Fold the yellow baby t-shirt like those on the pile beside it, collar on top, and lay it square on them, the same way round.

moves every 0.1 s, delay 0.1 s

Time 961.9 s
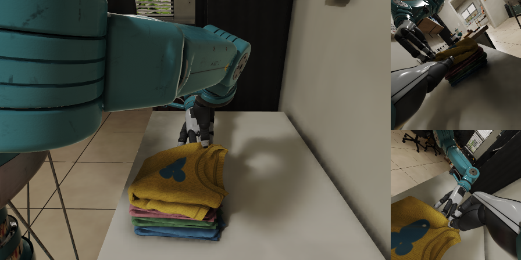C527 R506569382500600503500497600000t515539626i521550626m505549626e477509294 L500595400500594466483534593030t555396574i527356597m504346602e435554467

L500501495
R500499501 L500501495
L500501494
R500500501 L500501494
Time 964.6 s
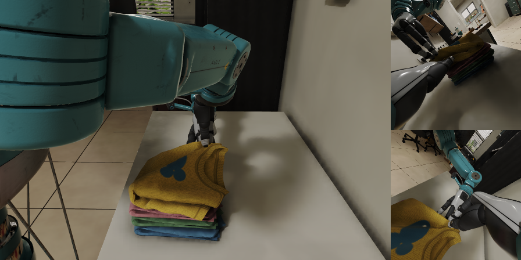C527 R506569383500600503500497600000t515539626i521550625m505549626e477509294 L506595399500594466483533593030t555396574i527357597m504346601e440554464

L506500503
L505500502
L504500502
L505499502
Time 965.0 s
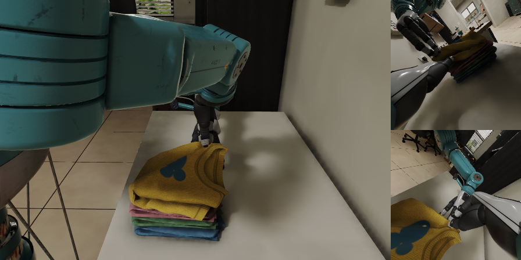C527 R506569383500600503500497600000t515539626i521550625m505549626e477509294 L508596400500594466483533593030t555396574i527357597m504346601e441553463

L506499503
L505500503
L505500503
L505500503
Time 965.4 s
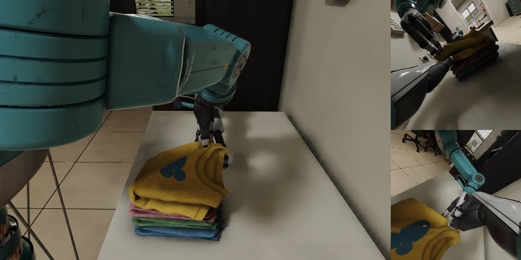C527 R506569383500600503500497600000t515539626i521550625m505549626e477509294 L510595401500594466483533593030t555396574i527357597m504346601e443553462

L505500503
L504500503
L504500504
L504500504
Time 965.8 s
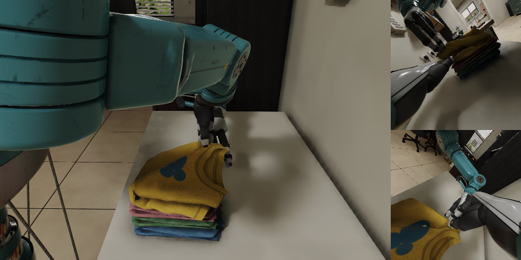C527 R506569383500600503500497600000t515539626i521550625m505549626e477509294 L512595402500594466483533593030t555396574i527357597m504346601e445552461

L505500504
L505500504
L504499504
L504499504
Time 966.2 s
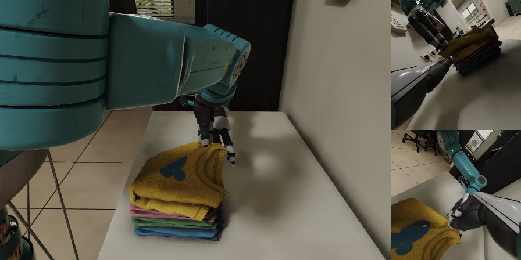C527 R506569383500600503500497600000t515539626i521550625m505549626e477509294 L514595404500594466482533593030t555396574i527357597m504346601e446551461

L504500504
L504500504
L503500505
L502500505
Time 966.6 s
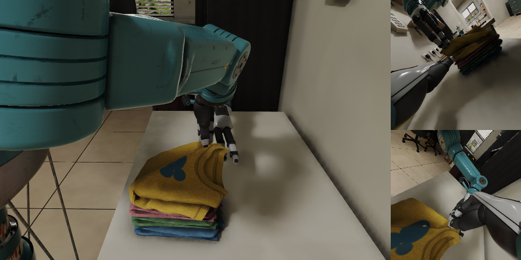C527 R506569383500600503500497600000t515539626i521550625m505549626e477509294 L516595406500594466483533593030t555396574i527357597m504346601e447550461

L502500506
L502499506
L502499506
L501500505
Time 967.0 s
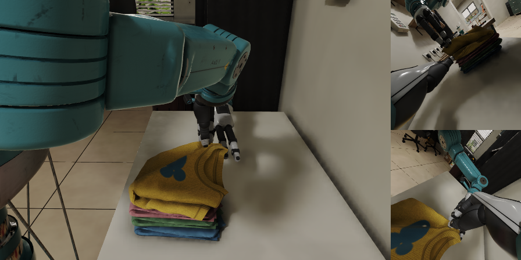C527 R506569383500600503500497600000t515539626i521550625m505549626e477509294 L517595408500594466483533593030t555396574i527357597m504346601e448550461

L501500505
L501500506
L501500506
L500500505
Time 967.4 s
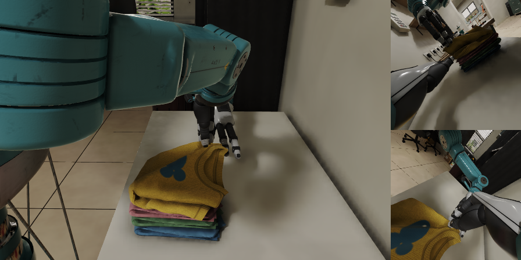C527 R506569383500600503500497600000t515539626i521550625m505549626e477509294 L517595411500594466483533593030t555396574i527357597m504346601e448549462

L500499505
L500499506
L501499506
L501500506
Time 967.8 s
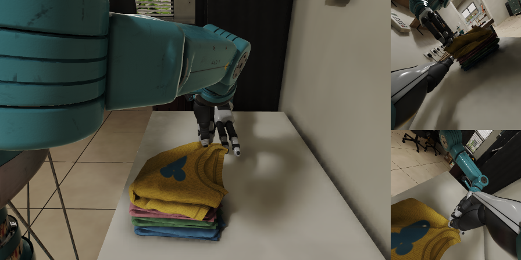C527 R506569383500600503500497600000t515539626i521550625m505549626e477509294 L517594413500594466483533593030t555396574i527357597m504346601e448549462

L500500506
L500499506
L500499506
L500500504
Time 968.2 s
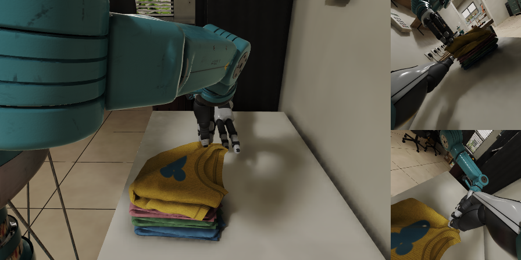C527 R506569383500600503500497600000t515539626i521550625m505549626e477509294 L517594415500594466483533593030t555396574i527357597m504346601e448548463

L500500502
hold
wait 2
R500501500
R500503501
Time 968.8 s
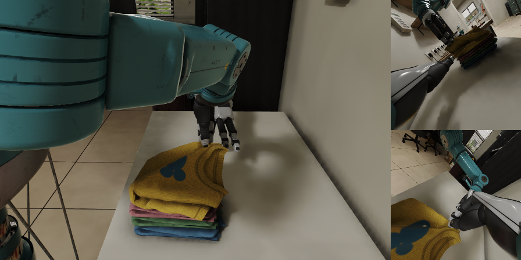C527 R506569383500600503500497600000t515539626i521550625m505549626e477509294 L518594416500594466483533593030t555396574i527357597m504346601e448548463

R500505501e500499502
R500505501
R501505500500501500500
R501506500
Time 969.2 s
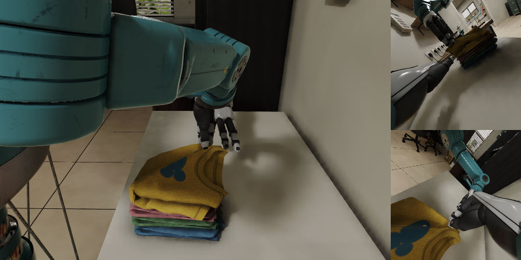C527 R506570383500600503500497600000t515539626i521550625m505549626e477509295 L517594416500594466483533593030t555396574i527357597m504346601e448548463

R500506500
R500506500
R500506500
R501506501
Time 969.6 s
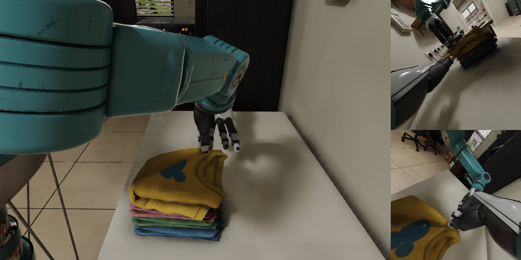C527 R506573383500600503501497600000t515539626i521550625m505549626e477511295 L517594416500594466483533593030t555396574i527357597m504346601e448548463

R501506500
R500505500
R500505500
R500506499
